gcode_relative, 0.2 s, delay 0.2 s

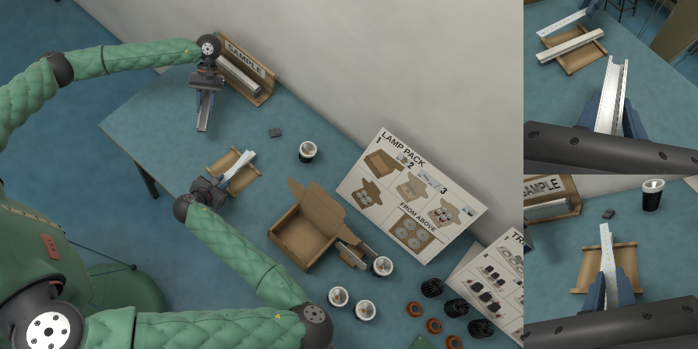R 651 -39 78, 80 22 -56, 26 -96 0, 17. L 754 203 104, -51 -51 -69, -70 71 -1, 32. Base. Camera 329 -516 1470, 29 28 -92, 77 -63 5

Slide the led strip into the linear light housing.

T1 G91 G1 X-24.7 Y22.6 Z8.5 A-0.1 B-0.1 C10.1 S0.0
T2 G91 G1 X0.0 Y0.0 Z0.0 A0.0 B0.0 C0.0 S0.0
